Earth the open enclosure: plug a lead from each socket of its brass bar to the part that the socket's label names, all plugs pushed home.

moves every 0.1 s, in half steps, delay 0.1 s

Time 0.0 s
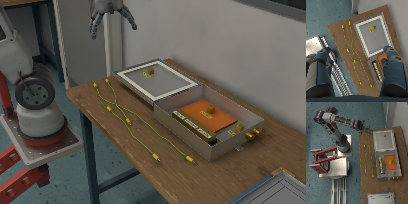C532 R467604537506592538596484523126t518426647i518574647m482574647r482426647e373538486

hold
B500495500
B500482500
B500466499
B500454499
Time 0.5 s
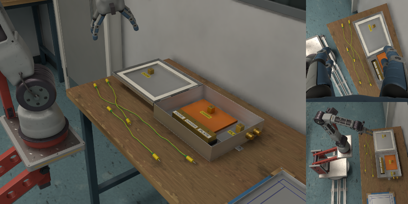C532 R470604534506592538596484523126t518426647i518574647m482574647r482426647e375538484

B500451499
B500456500
B500468500
B500485500
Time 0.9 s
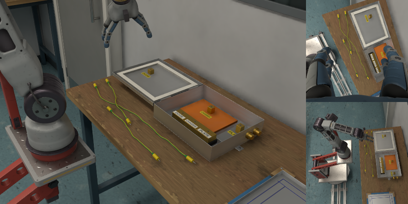C532 R482604516506592538596485523126t518426647i518574647m482574647r482426647e388538465

B500498505
B500503515
B500502527
B500500538
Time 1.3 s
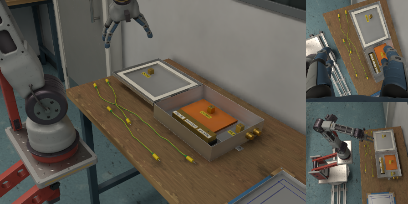C532 R480604519505592538595485525126t518426647i518574647m482574647r482426647e388538465

B500500548
B500500557
B500500565
B500499571
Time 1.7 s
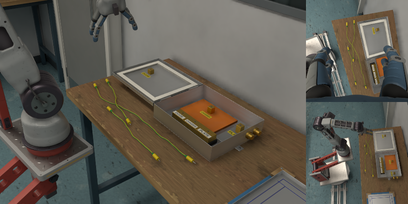C532 R466604537499592538591485540126t518426647i518574647m482574647r482426647e383538469

B500499575
B500500578
B500500580
B500500579
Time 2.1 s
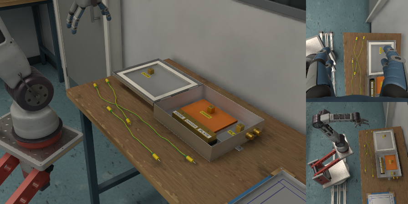C532 R440604558491592537579485559126t518426647i518574647m482574647r482426647e375538473

B500500576
B500500571
B500500565
B500500558
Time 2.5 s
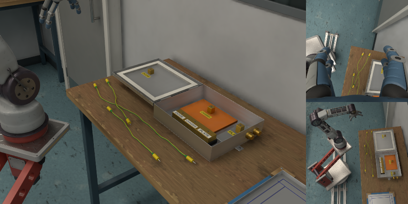C532 R410604572483592534564484575126t518426647i518574647m482574647r482426647e366538475

B500500549
B500500539
B500500528
B500500517
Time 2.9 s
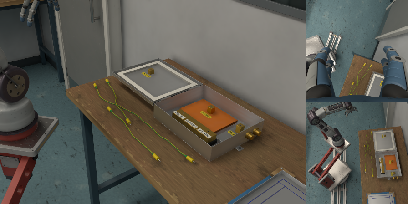C532 R390604577478592531553484583126t518426647i518574647m482574647r482426647e359538476

hold
hold
hold
hold
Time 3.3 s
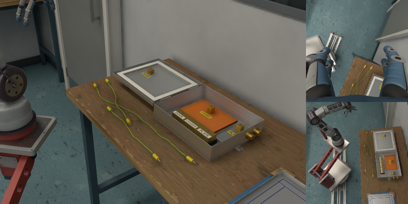C532 R388604578477592531552484584126t518426647i518574647m482574647r482426647e358538475

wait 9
R508488490502492502500t500501500
R519478478501482504500t500504500i500496500m500496500r500504500
R532484466501474506500t500507500i500493500m500493500r500507500
R541498460500468508500t500510500i500490500m500490500r500510500
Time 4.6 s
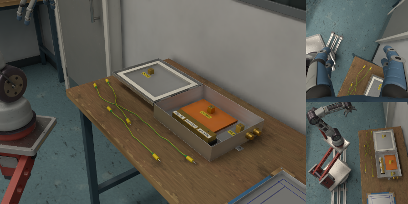C532 R390602576474592530546485587126t518428647i518573647m482573647r482427647e356538477

R547512453500466510500t500510500i500489500m500489500r500511500
R549522451500464510500t500509500i500489500m500489500r500511500
R552530450500464510500t500506500i500489500m500489500r500511500
R554534450498464510500t500505500i500489500m500489500r500511500
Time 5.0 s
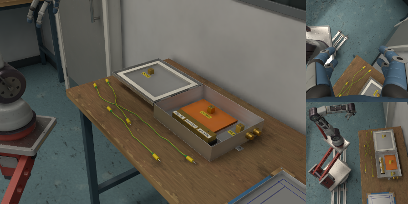C532 R400604564459589522521486597101t518441647i518558647m482558647r482442647e357535490

R554538450496464509500t500505500i500489500m500489500r500511500
R554540450496464509500t500507500i500489498m500489498r500511498
R554540450496462509500t500508500i500489493m500489493r500511493
R556540451494462509500t500508500i500489489m500489489r500511489
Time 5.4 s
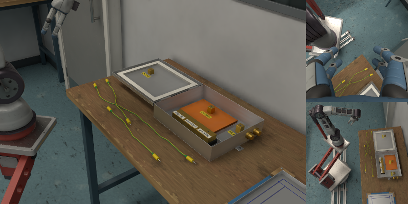C532 R410611555450586510500488599084t518447647i518547647m482547647r482453647e365534498

R556540451494464507500t500508497i500490486m500490486r500510486
R556542451494464507500t500509494i500490490m500490490r500510490
R555542453494464509500t500509490i500490494m500490494r500510494
R555542453492464508500t500509488i500491498m500491498r500509498
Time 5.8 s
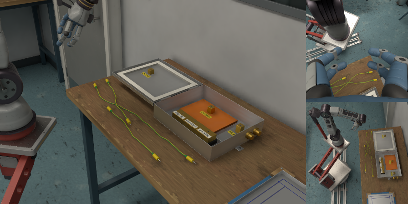C532 R423621542443582491470490595056t518459643i518531632m482531632r482469632e383534509

R555540453492464507500t500509489i500494499m500494499r500506499
R555538453492464507500t500509494i500496500m500496500r500504500
R555538453492462507500t500508497
R555538453491462504500t500507499i500499500m500499500r500501500
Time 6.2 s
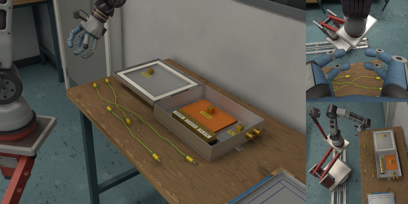C532 R433628532442578474450491586038t518469631i518524631m482524631r482476631e393536513

R553538454491464504500t500496502i500499499m500499499r500501499
R553536454491464504500t500503500i500499500m500499500r500501500
R555536455491464504500i500499500m500499500
R555534455489464504500i500500501m500500501
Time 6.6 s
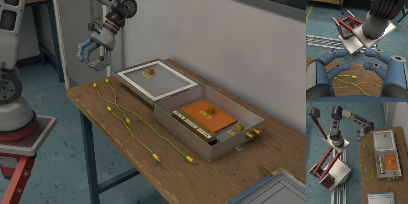C532 R445636521449573455429493570035t518472632i518523630m482523630r482477630e404539518

R553534456489464504500
R553532456489464502500i500501500m500501500r500499500
R553532454489462502500
R553532454489462502500
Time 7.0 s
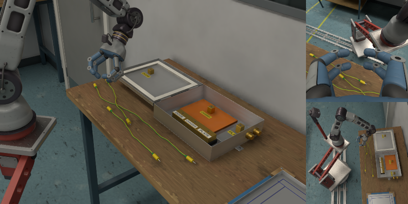C532 R458644509463567436411495546030t518477631i518523631m482523631r482477631e414544522

R553532456490464500500
R551532456490464500500
R551530456488464499500
R551530456488462497500
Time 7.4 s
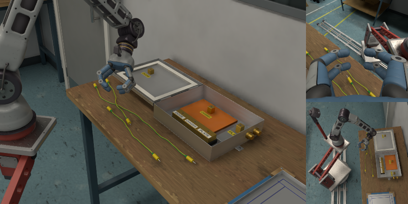C532 R468650500478562424403496524030t518477631i518523631m482523631r482477631e419546523

R551532454490462498500
R551532454490464498500
R551532454491464496500
R549530453489462494500
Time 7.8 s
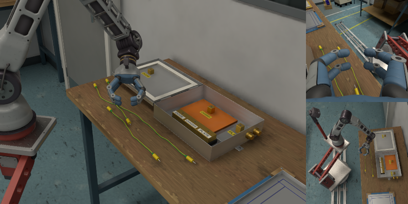C532 R482657489503555416400497494030t518477631i518523631m482523631r482477631e425549522

R549532451489462494500
R549534453491464494500
R547536453491466494500
R542536456491466494500
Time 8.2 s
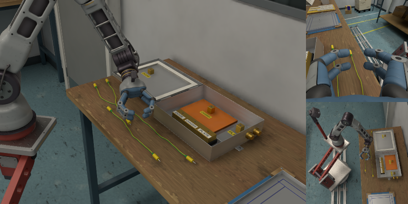C532 R492663480525549416404498471030t518477631i518523631m482523631r482477631e429551520

R537532461493470494500
R530530466495476495500
R522528472497482495500
R515524479499486496500
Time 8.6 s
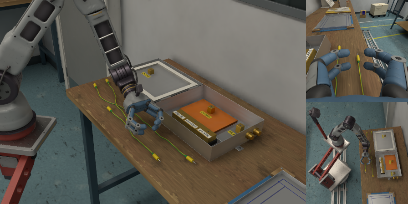C532 R500670472543544421413499451030t518477631i518523631m482523631r482477631e437556515

R508514490498492498500
hold
hold
hold
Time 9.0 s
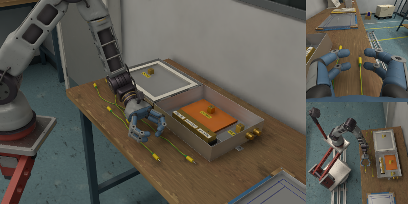C532 R502674469549542424416500446030t518477631i518523631m482523631r482477631e440558513

R500500500
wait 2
Rm500489504r500511504
hold
Rm500489504r500511504
Rm500493504r500507504
Rm500497505r500503505
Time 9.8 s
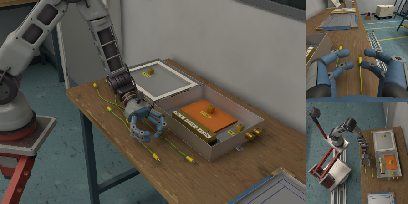C532 R502674469549542424416500446030t518477631i518523631m482514635r482486635e440558513

Rm500500505r500500505
Rm500504506r500496506
Rm500506506r500494506
Rm500507506r500493506
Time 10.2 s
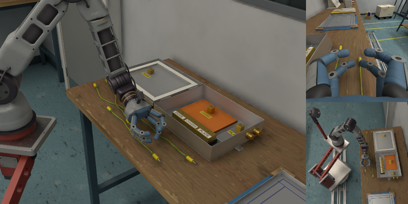C532 R502674469549542424416500446030t518477631i518523631m482513641r482487641e440558513

Rm500504503r500496503
hold
hold
R499510494
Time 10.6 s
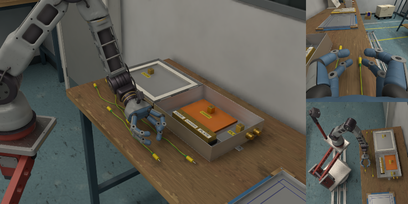C532 R502674469549542424416500446030t518477631i518523631m482519646r482481646e440558513

R499518487
R499526484
R500528482500502500500
R504528480
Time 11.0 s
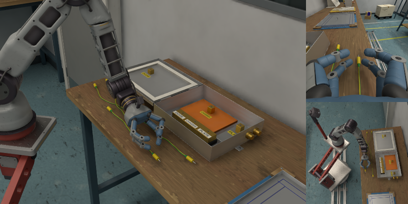C532 R502678466549542424416500446030t518477631i518523631m482519646r482481646e443561512

R506526483
R507524487
R506524489
R506520493
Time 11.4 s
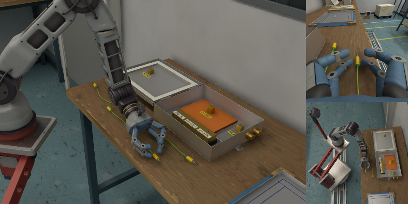C532 R504684463548542423415500447030t518477631i518523631m482519646r482481646e449566510

R503516497
hold
Rm500501501
Rm500501502r500499501
hold
Rm500502503r500498501
Rm500503503
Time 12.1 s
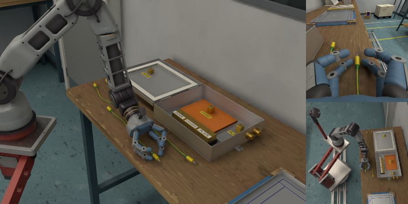C532 R504685462548542423415500447030t518477631i518523631m482519647r482481647e450567510

Rr500498500
R502510498
R502508498t500501501m500502499r500501500
R502504498t500499500m500502498
R502498500t500500499m500503497r500501500
Rt500500499r500501499
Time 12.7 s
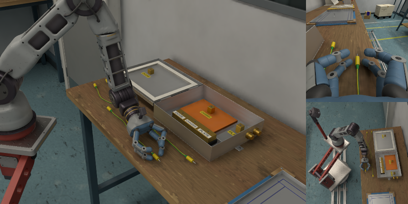C532 R504685462548542423415500447030t518477631i518523631m482520645r482480647e450567510

R500498500m500501500r500501499
Rm500499502
hold
Rm500490501r500509500
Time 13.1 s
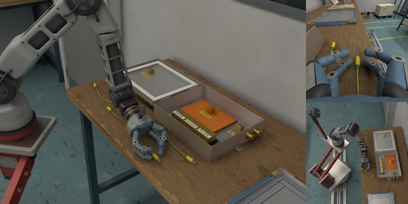C532 R504685462548542423415500447030t518477630i518523631m482521646r482481646e450567510

Rm500482497r500516497
hold
Rm500487496r500512496
Rm500480492r500518493
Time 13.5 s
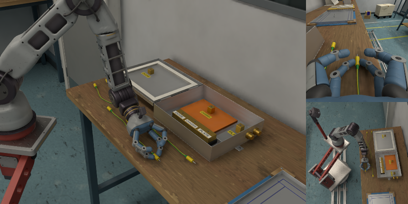C532 R504685462548542423415500447030t518477630i518523631m482512647r482489646e450567510

Rm500479491
hold
Rr500518492
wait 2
R501474496505506503500
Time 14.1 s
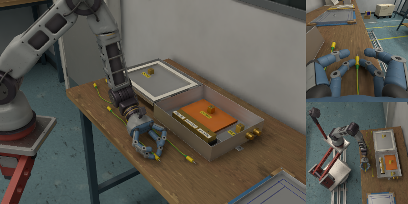C532 R504685462548542423415500447030t518478630i518523631m482511647r482489647e450567510

R501450488509512504500
R505436468513520507500
R513438452516528510500
R518442438521532509500
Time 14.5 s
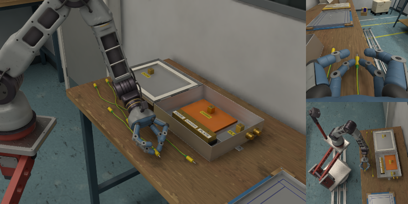C532 R505675458538550422410500456030t518477630i518523631m482511647r482489647e439557505

R522452435523532507500
R523458433521530505500
R520462435521530505500
R521468439521532505500
